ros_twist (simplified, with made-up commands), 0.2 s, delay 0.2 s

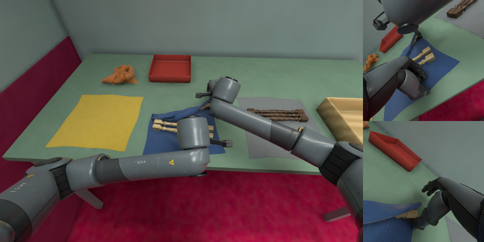R 712 -135 31, 23 -1 -97, 97 -4 23, 83, tips 17 -3 124, 28 96 125, 6 97 125, -17 97 121. L 451 -48 18, -11 0 -99, -99 4 11, 20, tips 17 -29 124, 25 -64 124, 6 -65 124, -14 -66 121. Base. Head 0 49. Camera 128 0 537, 66 0 -75, 0 -100 0

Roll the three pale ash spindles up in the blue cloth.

right_twist: {linear: {x: 0.020, y: 0.011, z: 0.001}, angular: {x: 0.00, y: 0.00, z: 0.00}}
right_gripper: {position: 0.083}
right_thumb: {thumb_x: 0.000, thumb_y: 0.000, thumb_z: 0.000}
right_index: {index_x: 0.000, index_y: 0.000, index_z: 0.000}
right_middle: {middle_x: 0.000, middle_y: 0.000, middle_z: 0.000}
right_ring: {ring_x: 0.000, ring_y: 0.000, ring_z: 0.000}
left_twist: {linear: {x: 0.000, y: 0.000, z: 0.000}, angular: {x: 0.00, y: 0.00, z: 0.00}}
left_gripper: {position: 0.021}
left_thumb: {thumb_x: 0.000, thumb_y: 0.000, thumb_z: 0.000}
left_index: {index_x: 0.000, index_y: -0.006, index_z: 0.001}
left_middle: {middle_x: 0.000, middle_y: 0.000, middle_z: 0.000}
left_ring: {ring_x: 0.000, ring_y: 0.000, ring_z: 0.000}
cmd_vel: {linear: {x: 0.000, y: 0.000}, angular: {z: 0.00}}
head: {pan: 0.00, tilt: 0.00}
